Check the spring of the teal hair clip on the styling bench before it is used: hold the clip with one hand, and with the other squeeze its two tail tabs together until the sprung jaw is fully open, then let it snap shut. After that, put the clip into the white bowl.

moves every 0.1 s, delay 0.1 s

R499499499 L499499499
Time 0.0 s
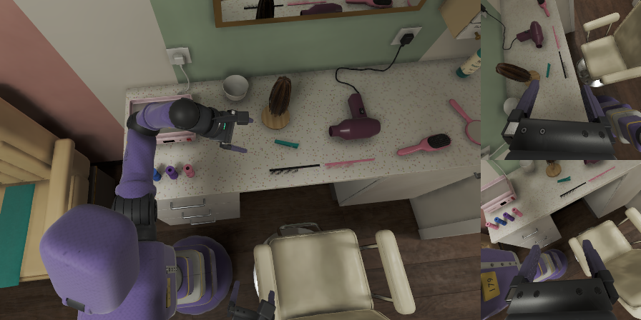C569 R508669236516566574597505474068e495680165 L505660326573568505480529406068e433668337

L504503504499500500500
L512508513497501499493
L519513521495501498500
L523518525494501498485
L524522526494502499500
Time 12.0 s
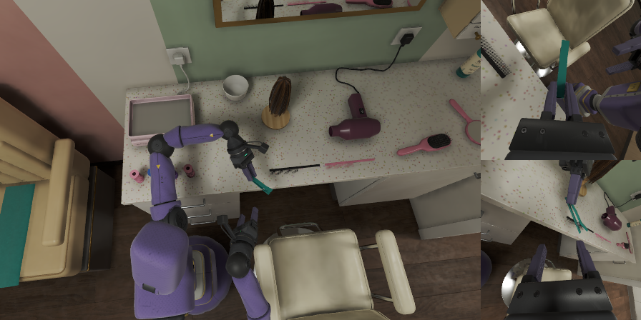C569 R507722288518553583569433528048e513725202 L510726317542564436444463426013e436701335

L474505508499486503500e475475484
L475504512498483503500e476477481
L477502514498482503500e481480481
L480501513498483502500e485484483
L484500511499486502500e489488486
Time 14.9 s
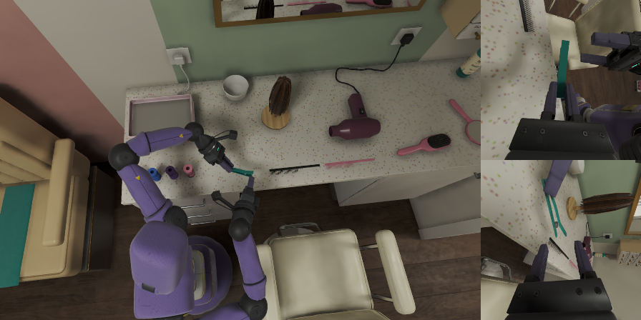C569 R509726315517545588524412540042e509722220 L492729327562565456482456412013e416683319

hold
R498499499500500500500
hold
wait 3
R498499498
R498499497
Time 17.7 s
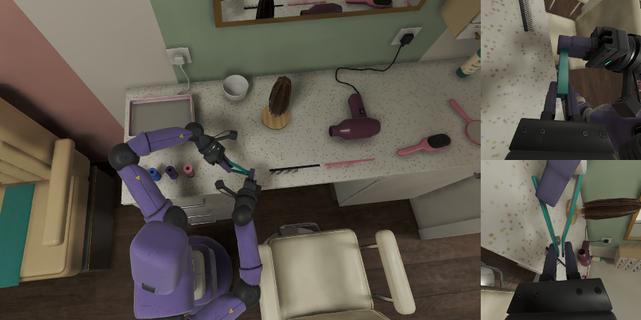C569 R511732325518544588521411540012e504723228 L492729327562565455482456412013e416683319

R498501498
hold
hold
R498499499500499500535
R499498500
hold
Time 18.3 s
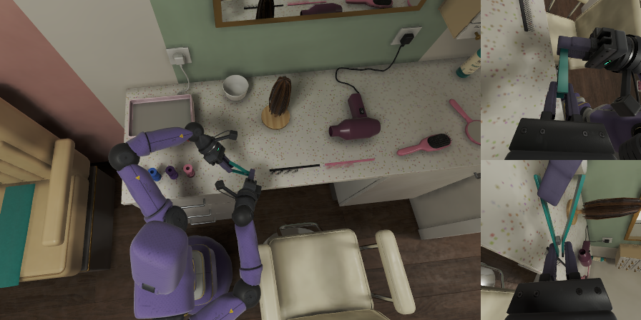C569 R511732325517544588521411540012e504724228 L492729327562565456483456412013e416683319

L499499499500500499500
R499499498
hold
hold
hold
R496494487 L499499506501500499500
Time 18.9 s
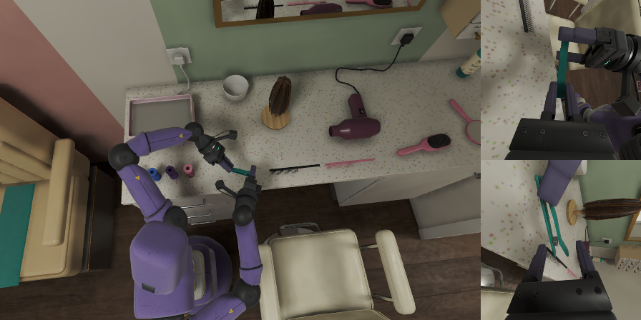C569 R511732326517544588521411540047e504723228 L492729327562564456482456412013e416683319

R494489477 L499498514503500498500
R494489476 L499496522509500494500
R495491479 L499496528514500491500
R494492480 L499496530516500491500
R494492480 L500495530516500491500
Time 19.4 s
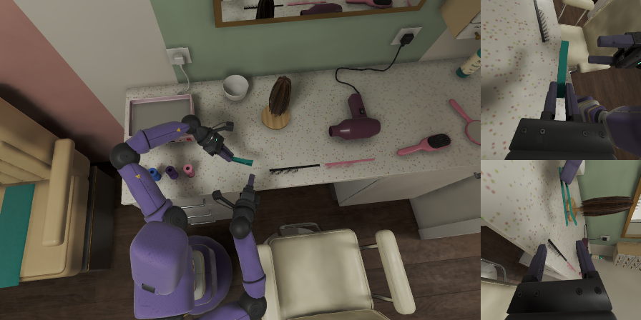C569 R509727315517544588521411540047e508723221 L492728338569564465478472407013e415686321

R495493479 L500495530517500492500
R495494479499500500500 L500495530518500493500
R494494479 L500494529518500494500
R494495480500500500500 L500494529519499495500
R495495480 L500494528519499496500
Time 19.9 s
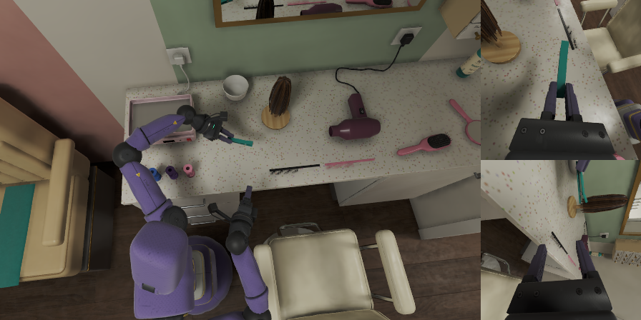C569 R506724304517544588521411540047e511722212 L493725355577562485476506403013e415690323

R495496479 L500494528519499497500
R495496479 L500494528519499498500
R495497481 L500494527519499499500
R496498488 L500494527519499500500
R498499495 L500494527519500501500
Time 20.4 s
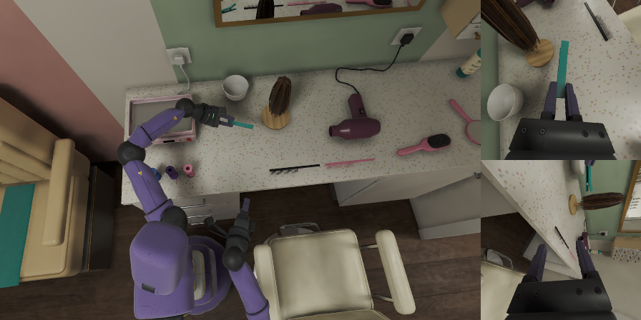C569 R504722294518544588521411540047e513722203 L493722371579561507477540411013e417692326

L500495526519500503500
L500495525519499504500
L500494524519499504500
L500494523518499505500
L499495522518499506500
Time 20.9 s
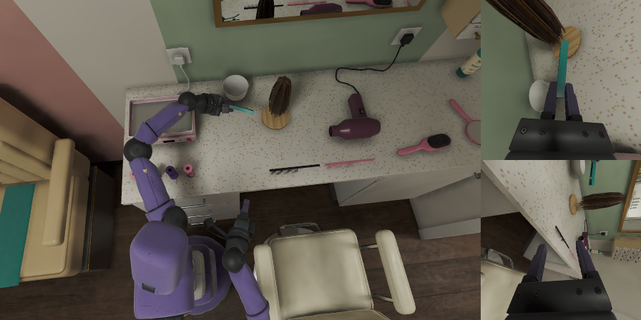C569 R504722293517544588521411540047e513722202 L493720386575560529473566430013e421693328

L499495522518499507500
L499495522517499508500
L499495521517499508500e517495503
L499496520516498509500e518495503
L499496518516498511500
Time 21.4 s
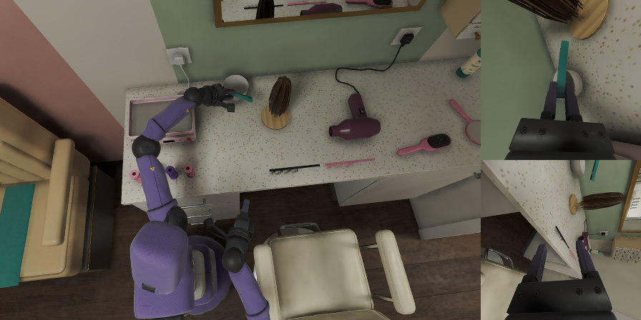C569 R504722293517544588521411540047e513722202 L493718399565558549463580453013e428691330

L499497518515499512500
L499497517514499512500
L499498516514499513500
L498498515513499513500
L498499514512499514500
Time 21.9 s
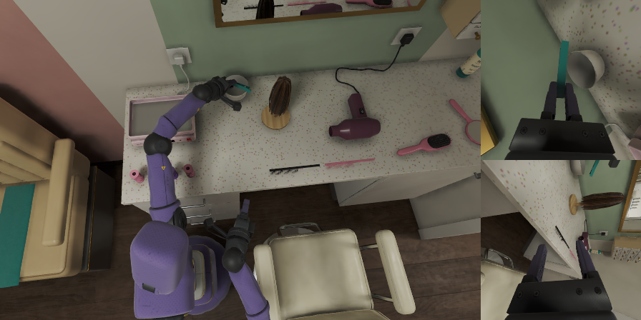C569 R504722293517544588521411540047e513722202 L493718410550557565444579474013e437690331

L498499514511498515500
L498499513510498515500
L498500511510499516500
L497501510509499516500
L497501509507498516500
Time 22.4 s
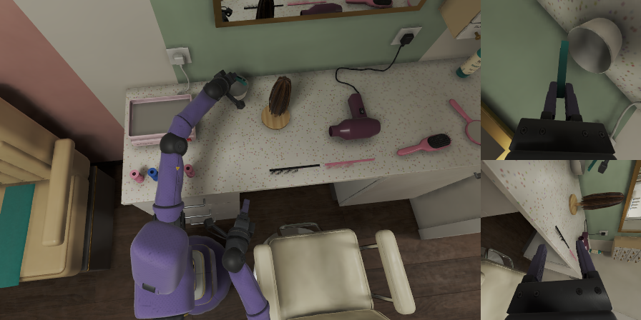C569 R504722293517544588521411540047e513722202 L493718418531555577423563486013e448691332

L498502506505499514500
L498502503504499510500
L497500500503499505500
hold
hold
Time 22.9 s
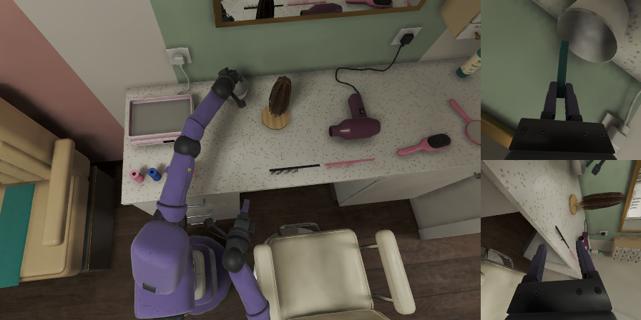C569 R504722293517544588521411540047e513722203 L492719422518554582413548488013e458696332

hold
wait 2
L497506495
L496513495
L496518495
L497521495
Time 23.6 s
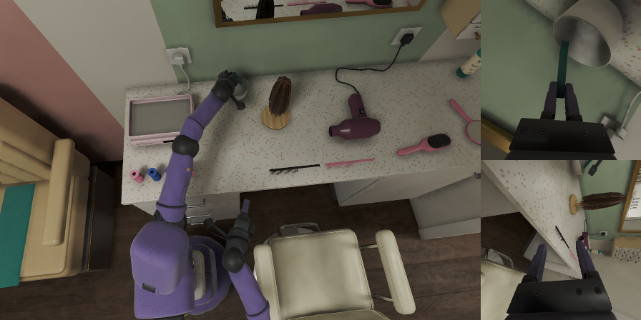C569 R504722293517544588521411540047e513722202 L492723422519554582413548488013e457695332

L498522496
L498522496
L497518496
L498512496
L498506496
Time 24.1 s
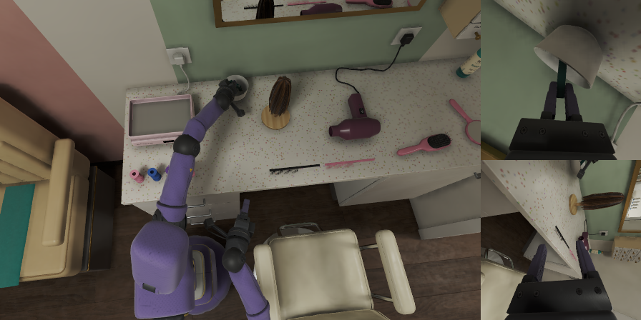C569 R504722294517544588521411540047e513722202 L492735421518554582413548488013e457697333

hold
hold
hold
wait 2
L498498496
hold
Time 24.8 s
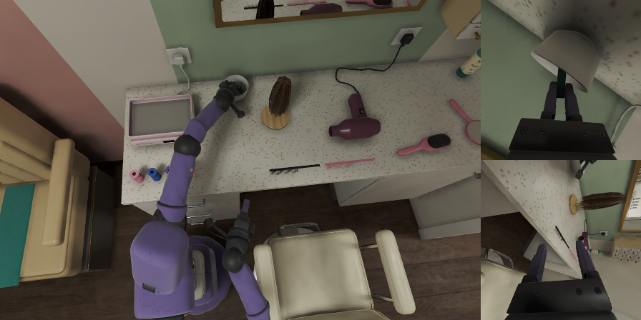C569 R504722293517544588521411540047e513722202 L492736421519554582413548488013e458697333

L498498496
hold
hold
L498499497500500500517
hold
hold
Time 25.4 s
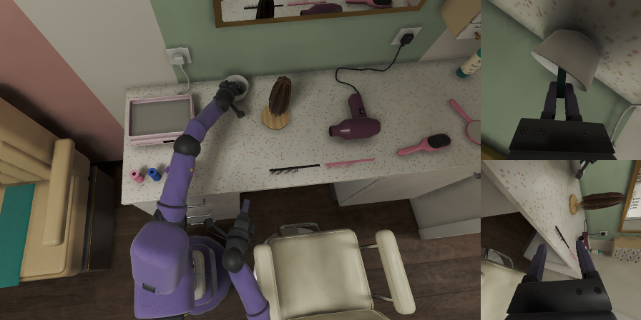C569 R504722293517544588521411540047e513722202 L492736421519554582413548488013e457696333

hold
L498496493
L496490487
L494482480
L491476472
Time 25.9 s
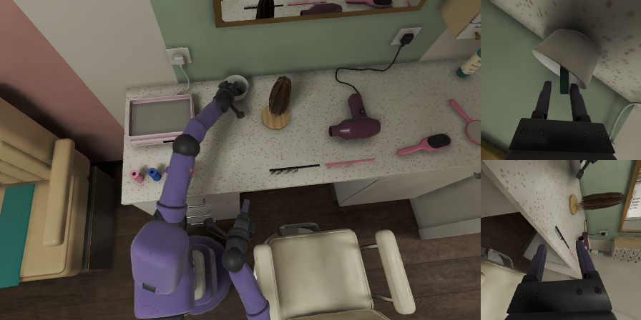C569 R504722294517544588521411540047e513722202 L491734419519554582413548488030e457692331

L488472467
L486472467
L485477470499500500500e487474478
L487481476e472483489
R498499499 L491486484500500500500e474492497
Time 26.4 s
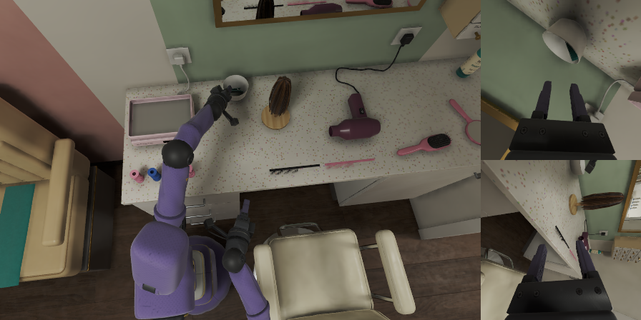C569 R504722293517544588521411540047e513722203 L485721403519554582413548488030e455672317

L495493493501500500500e489499500
Le499502502
hold
hold
hold
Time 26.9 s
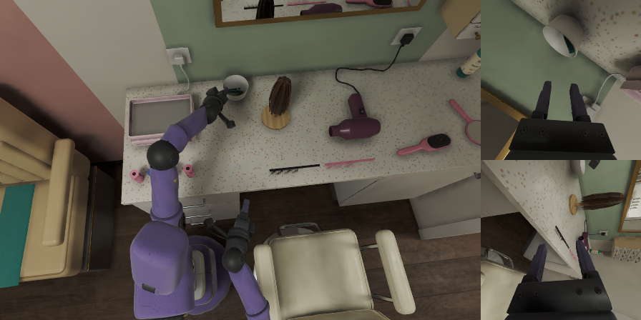C569 R504722293517544588521411540047e513722203 L483717400519554582413548488030e448670315

L499499498
hold
hold
hold
hold
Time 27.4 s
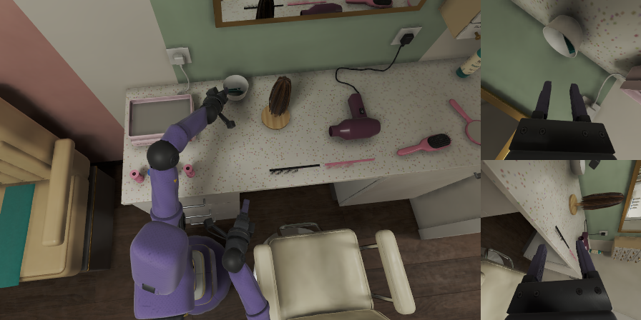C569 R504722293517544588521411540047e513722203 L483717400519554582413548488030e448670315

hold
hold
hold
hold
hold
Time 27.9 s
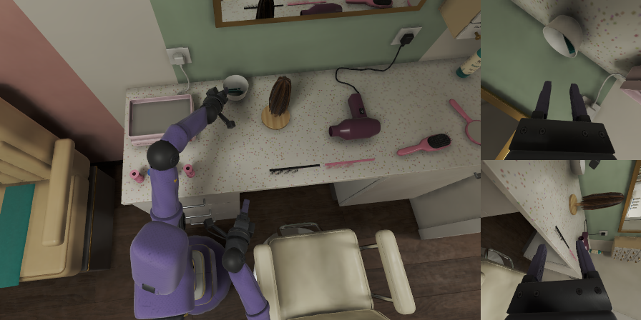C569 R504722293517544588521411540047e513722203 L483717400519554582413548488030e448670315

done
